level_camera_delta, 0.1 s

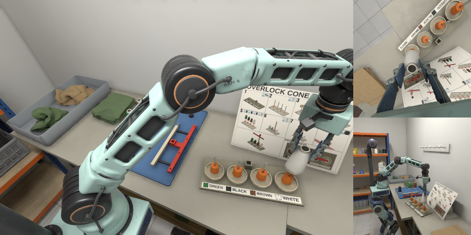R 343 521 363, 0 100 0, -73 0 69, 43. Base. Camera 757, -8 68 73, 99 11 0

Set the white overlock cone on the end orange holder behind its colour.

R500532500500500500495 B500500500
